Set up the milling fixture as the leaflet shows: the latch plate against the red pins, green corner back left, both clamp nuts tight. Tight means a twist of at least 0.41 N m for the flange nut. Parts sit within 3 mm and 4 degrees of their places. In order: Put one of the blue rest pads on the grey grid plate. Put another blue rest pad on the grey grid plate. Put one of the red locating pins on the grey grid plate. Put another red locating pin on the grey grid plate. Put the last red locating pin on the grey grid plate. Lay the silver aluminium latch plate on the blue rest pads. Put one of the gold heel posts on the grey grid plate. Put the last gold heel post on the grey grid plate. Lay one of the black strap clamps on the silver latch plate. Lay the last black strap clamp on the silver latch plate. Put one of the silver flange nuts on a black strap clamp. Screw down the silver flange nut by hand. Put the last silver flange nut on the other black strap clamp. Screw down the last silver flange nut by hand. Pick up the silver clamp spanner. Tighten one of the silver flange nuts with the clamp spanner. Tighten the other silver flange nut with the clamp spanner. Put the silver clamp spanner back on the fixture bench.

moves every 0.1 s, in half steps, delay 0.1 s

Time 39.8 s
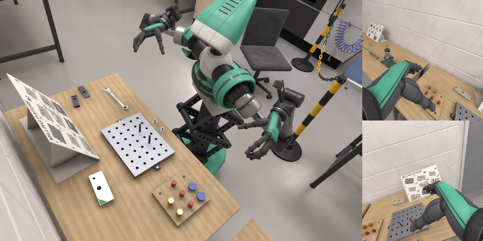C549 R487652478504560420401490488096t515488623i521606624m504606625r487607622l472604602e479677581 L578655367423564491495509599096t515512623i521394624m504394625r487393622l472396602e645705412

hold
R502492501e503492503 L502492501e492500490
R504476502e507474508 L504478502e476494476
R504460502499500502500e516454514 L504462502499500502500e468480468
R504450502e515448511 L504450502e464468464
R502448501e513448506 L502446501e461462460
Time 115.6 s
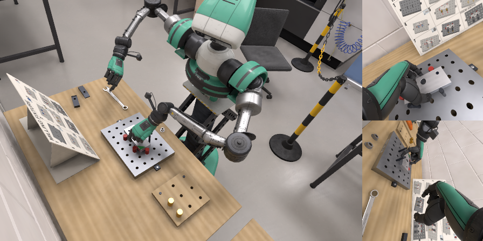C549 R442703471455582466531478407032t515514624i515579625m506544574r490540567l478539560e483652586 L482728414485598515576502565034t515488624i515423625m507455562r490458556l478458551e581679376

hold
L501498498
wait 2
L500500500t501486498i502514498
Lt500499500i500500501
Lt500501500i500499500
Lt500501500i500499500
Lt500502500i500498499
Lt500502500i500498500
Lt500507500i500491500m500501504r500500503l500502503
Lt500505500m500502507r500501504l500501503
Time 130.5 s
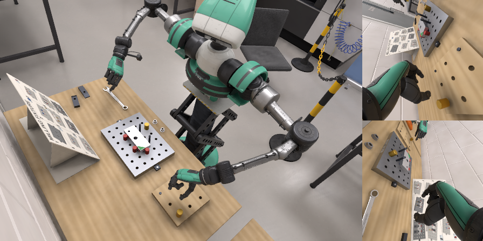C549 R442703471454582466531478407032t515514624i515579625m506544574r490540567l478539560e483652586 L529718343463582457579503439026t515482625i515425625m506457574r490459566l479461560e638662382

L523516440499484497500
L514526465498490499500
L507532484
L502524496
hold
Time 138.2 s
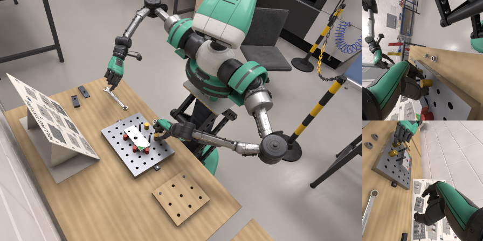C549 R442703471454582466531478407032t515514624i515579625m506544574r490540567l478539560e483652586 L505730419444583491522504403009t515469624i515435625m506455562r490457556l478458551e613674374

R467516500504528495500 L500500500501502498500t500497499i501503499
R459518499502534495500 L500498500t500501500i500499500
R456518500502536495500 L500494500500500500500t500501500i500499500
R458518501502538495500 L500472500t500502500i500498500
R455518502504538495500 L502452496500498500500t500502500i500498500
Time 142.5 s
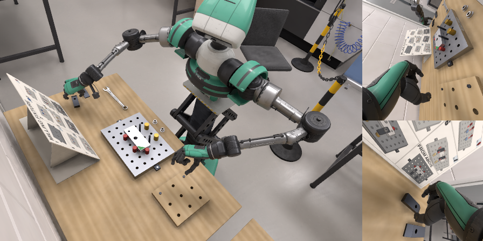C549 R393732475479591537410497456032t515514624i515578625m506544574r490540567l478539560e460683546 L530706366458582461586522454032t515486624i515421625m506456574r490460566l479461560e650657392

R500532500t500504500i500495500
R499528502t500504500i500495500
R499518502i500495500
Rt500503500i500495500
Rt499503500i499495500
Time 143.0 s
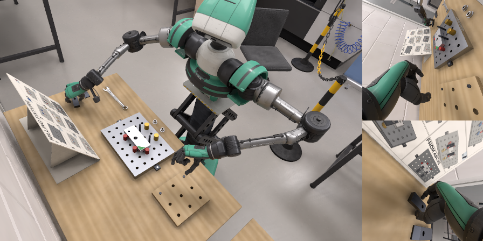C549 R393739475479591537410498456021t515521624i516570626m506543574r490540567l478539560e461686545 L530706366458582461586522454032t515486624i515421625m506456574r490460566l479461560e650657392

Rt500504500i500495500
Rt500504500i500494500
Rt500504500i500494500
Rt500501500i500498499
Rt500505499i500494498m500500499r500500498l501500499
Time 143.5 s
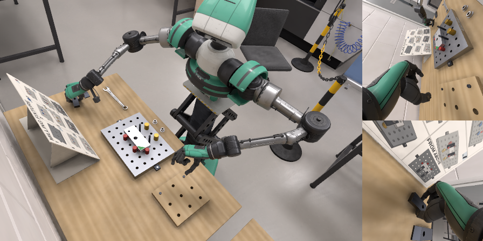C549 R393739475479591537410497455015t515524625i515565626m506543574r490540567l478539560e461686545 L530706366458582461586522454032t515486624i515421625m506456574r490460566l479461560e650657392

Rt501510497i502489496m500500497r500500497l501500497
Rt501513497i502487496
Rm500500497r500500497l501500497
Rt501513497i502487496m500500497r500500497l501500498
R503494499m500500497r500500497l500500498
R508476497m500500497r500500497l500500498
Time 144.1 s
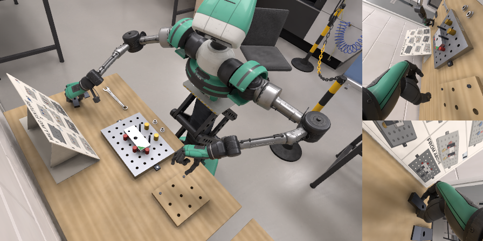C549 R394739475479591537410498456013t515526624i516564625m506544569r490540562l479540556e461686545 L530706366458582461586522454032t515486624i515421625m506456574r490460566l479461560e650657392

R515456491500498500500
R529458484500488500500m500500497r500501497l500501498
R543470478500478500500
R557478471500470500500m500500497r500501498l500501498
R565480468500466500500
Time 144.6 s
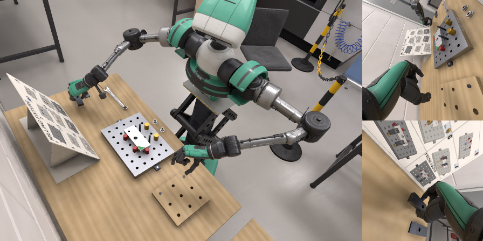C549 R401731471475591534416497446013t515526624i516563625m506544566r490541558l479541553e461684548 L530706366458582461586522454032t515486624i515421625m506456574r490460566l479461560e650657392

R572482462500464500500m500501498r500501498l500501498e500488520
R573480460500464500500
R575480459501462498500
R575478459499462497500m500501499r499502499
R577480460498464499500
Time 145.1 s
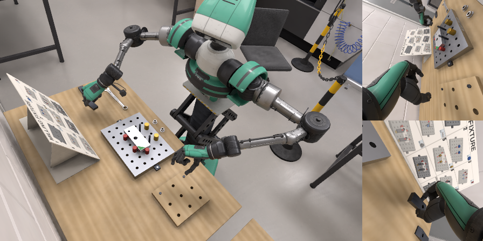C549 R420727460465590524439498421014t515526624i516563625m506545564r490542556l478542551e461682552 L530706365458582461586522454032t515486624i515421625m506456574r490460566l479461560e650658392

R575480459500464500500
R575482459500464500500
R575480459500464500500
R574480461501464498500
R574480461501464498500e494496484
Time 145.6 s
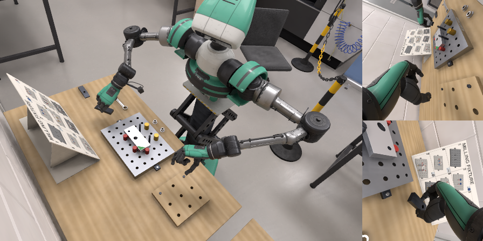C549 R442721447458590510472498404014t515526624i516563625m506546563r490543556l478542551e461682550 L530706366458582461586522454032t515486624i515421625m506456574r490460566l479461560e650658392

R574480461498462499500e495496482
R575480459498462499500e495500478
R574482461501464498500
R574480461500464500500
R573480460500464500500
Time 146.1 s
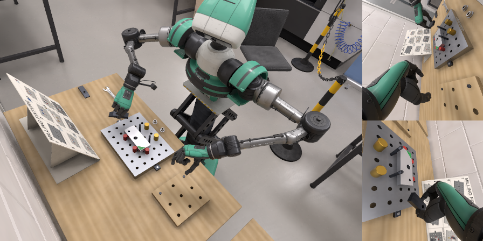C549 R462717436458591495506498400014t515526624i516563625m506546563r490543556l478542551e459683544 L530706366458582461586522454032t515486624i515421625m506456574r490460566l479461560e650657392

R573480460498464499500
R574480461498462499500
R574480461500462500500
R573480460501464498500
R570482461501464498500
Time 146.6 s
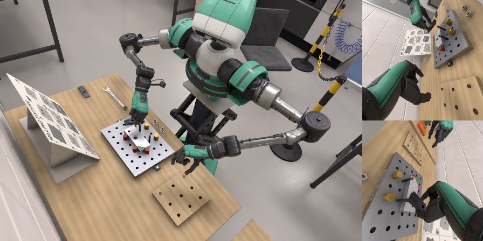C549 R482712425462591482540498408014t515526624i516563625m506546563r490543556l478542551e458684531 L530706366458582461586522454032t515486624i515421625m506456574r490460566l479461560e650657392

R564484465498464499500
R560488470498464499500e499494458
R551496475500472500500
R543506478500482500500
R526522485
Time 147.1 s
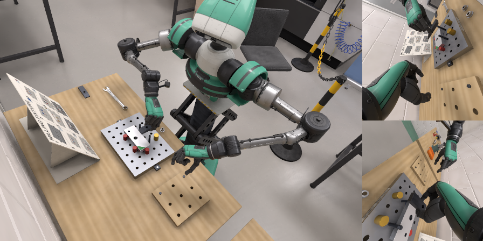C549 R497711416468591472563498422014t515526624i516563625m506546563r490543556l478542551e459684520 L530706366458582461586522454032t515486624i515421625m506456574r490460566l479461560e650657392

R511532494
R502522501
hold
hold
R500498500
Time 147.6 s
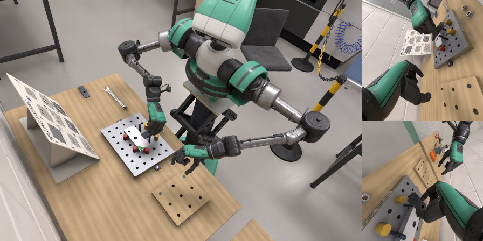C549 R498715415469591472564498423014t515526624i516563625m506546563r490543556l478542551e460687520 L530706366458582461586522454032t515486624i515421625m506456574r490460566l479461560e650657392

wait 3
R502500501501500498500
R503504499
R503506499503500499500
R503506499503500499500
R501504498503500499500
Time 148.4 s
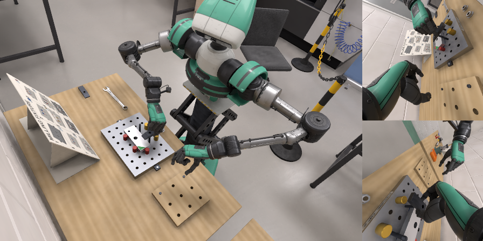C549 R498717415470591473564498423014t515526624i516563625m506546563r490543556l478542551e460687519 L530706366458582461586522454032t515486624i515421625m506456574r490460566l479461560e650657392

R500504500
R500504500
R502506501
R502506501
R499506502
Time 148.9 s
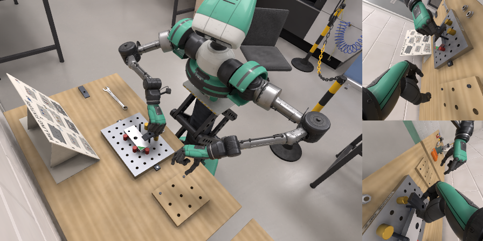C549 R499719415470592474564499423014t515525624i516563625m506546563r490543556l478542551e460688519 L530706366458582461586522454032t515486624i515421625m506456574r490460566l479461560e650657392

R500504500
hold
hold
hold
R499504502
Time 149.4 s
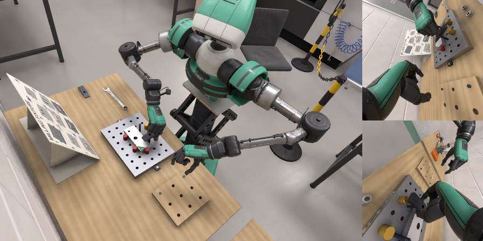C549 R498720415470592474564499423014t515525624i516563625m506546563r490543556l478542551e460688519 L530706366458582461586522454032t515486624i515421625m506456574r490460566l479461560e650657392

R501512503
R502516501
R500514500
R500514500500498500500
R500514500
